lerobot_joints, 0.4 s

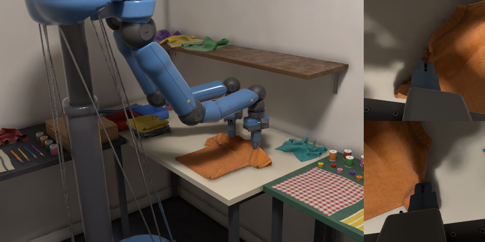R joints -18 25 73 0 -98 -77, 562 -54 60, 0 0 -100, 100 9 0, 3. L joints -16 15 87 0 -102 -20, 514 92 59, 0 0 -100, -58 -81 0, 2. Torso joints 686. Base. Camera -135 -1525 766, 24 91 -34, 96 -27 -5
{"right_j1.pos": -18.5, "right_j2.pos": 25.0, "right_j3.pos": 72.8, "right_j4.pos": 0.2, "right_j5.pos": -97.6, "right_j6.pos": -76.7, "right_grip.pos": 3, "left_j1.pos": -15.9, "left_j2.pos": 15.5, "left_j3.pos": 87.0, "left_j4.pos": -0.1, "left_j5.pos": -102.5, "left_j6.pos": -19.7, "left_grip.pos": 2, "t1.pos": 686.1, "forward.pos": 0.0, "left.pos": 0.0, "turn_left.pos": 0.0}

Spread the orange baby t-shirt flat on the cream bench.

{"right_j1.pos": -18.3, "right_j2.pos": 25.3, "right_j3.pos": 72.7, "right_j4.pos": 0.1, "right_j5.pos": -97.8, "right_j6.pos": -76.0, "right_grip.pos": 6, "left_j1.pos": -15.9, "left_j2.pos": 15.9, "left_j3.pos": 86.5, "left_j4.pos": -0.1, "left_j5.pos": -102.4, "left_j6.pos": -20.2, "left_grip.pos": 3, "t1.pos": 686.1, "forward.pos": 0.0, "left.pos": -0.1, "turn_left.pos": 0.0}
